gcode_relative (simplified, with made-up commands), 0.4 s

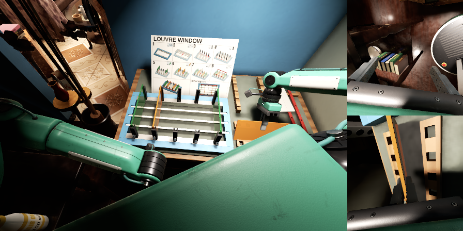R 302 -544 77, -49 27 -83, 73 -40 -56, 6. L 298 64 90, 16 46 -87, -66 -61 -44, 110. Base. Head -24 56. Camera 120 -33 712, 52 -22 -83, -40 -92 0

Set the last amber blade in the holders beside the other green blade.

T1 G91 G1 X0.8 Y-0.2 Z4.3 A0.0 B0.0 C0.0 S0.0
